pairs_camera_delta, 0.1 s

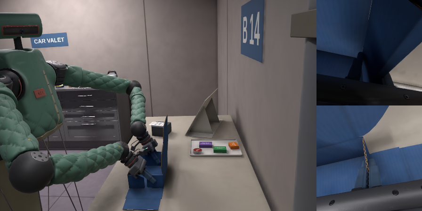R -24 349 1238, 74 67 8, -13 25 -96, 2. L 0 303 1468, 52 84 15, 12 -25 96, 25. Base. Camera 1497, -7 -97 -25

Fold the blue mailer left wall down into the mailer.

R: position x=+1 y=+4 z=+1 rotation rx=-0.4 ry=+0.2 rz=-1.0 grip=-2 | L: position x=+0 y=-1 z=+4 rotation rx=+0.4 ry=+0.1 rz=+0.0 grip=-9 | base forward=+0 left=+0 turn_left=+0.0
